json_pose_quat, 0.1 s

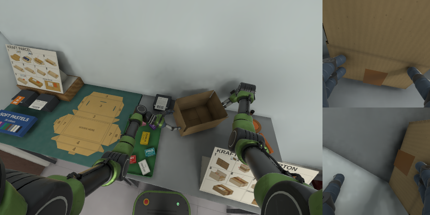R 716 -401 107, 8 35 -93, -63 74 22, 123, tips 0 -66 148, 12 74 147, -12 73 147. L 580 -60 108, 36 -86 -37, -93 -38 -3, 106, tips 0 63 145, 12 -60 147, -12 -61 147. Base. Camera 103 3 888, 59 3 -81, 6 -100 0
{"right": {"position": [0.716, -0.401, 0.107], "rotation": [0.097, -0.325, 0.928, 0.152], "gripper": 0.123, "thumb": [0.000, -0.066, 0.148], "index": [0.012, 0.074, 0.147], "middle": [-0.012, 0.073, 0.147]}, "left": {"position": [0.580, -0.060, 0.108], "rotation": [0.302, 0.683, -0.469, 0.472], "gripper": 0.106, "thumb": [0.000, 0.063, 0.145], "index": [0.012, -0.060, 0.147], "middle": [-0.012, -0.061, 0.147]}, "base": [0.000, 0.000, 0.000]}

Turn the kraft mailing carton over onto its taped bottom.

{"right": {"position": [0.721, -0.395, 0.074], "rotation": [0.117, -0.333, 0.923, 0.153], "gripper": 0.126, "thumb": [0.000, -0.079, 0.144], "index": [0.012, 0.074, 0.146], "middle": [-0.012, 0.100, 0.131]}, "left": {"position": [0.585, -0.065, 0.085], "rotation": [0.349, 0.708, -0.432, 0.437], "gripper": 0.105, "thumb": [0.000, 0.062, 0.145]}}
